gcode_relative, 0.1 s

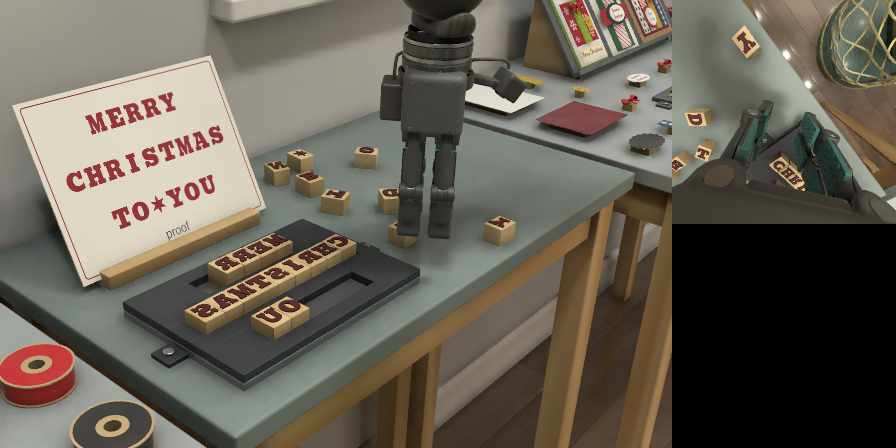R 557 92 826, -1 0 -100, -85 53 1, 39. Camera -105 499 1195, 81 -38 -45, -41 -91 2

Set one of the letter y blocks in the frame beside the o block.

G91 G1 X7.8 Y-21.9 Z0.0 A0.0 B-0.1 C-8.1 S39.0
